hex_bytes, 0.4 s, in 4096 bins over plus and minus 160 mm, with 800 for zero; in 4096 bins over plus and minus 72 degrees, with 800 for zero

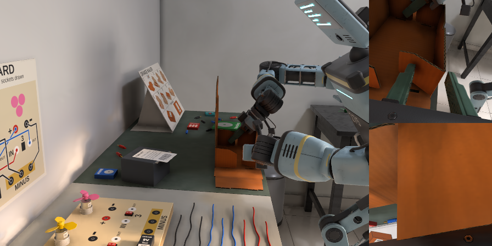R 190 422 1303, -65 75 8, -12 0 -99, 3. L 246 402 1072, 10 41 90, 99 0 -11, 45. Base. Camera 1232, 0 26 96, 100 -1 0

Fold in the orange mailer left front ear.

800800800800800800FFF87885890B800800800EBC800800800
